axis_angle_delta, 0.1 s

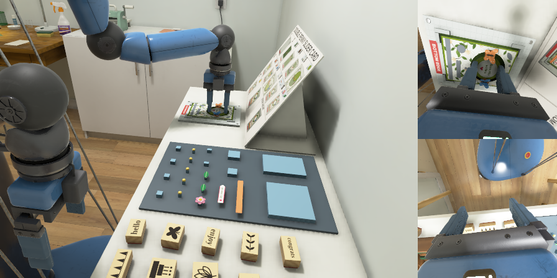R 230 -216 869, -8 0 -100, 0 100 0, 94. L 458 361 825, 0 0 -100, 100 -7 0, 43. Base. Camera 461 -508 1226, -3 86 -52, 100 6 4

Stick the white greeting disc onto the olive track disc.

right position: 0.0 0.0 0.0
left position: 0.0 0.0 0.0; gripper: 5.8
base: 0.0 0.0 0.0
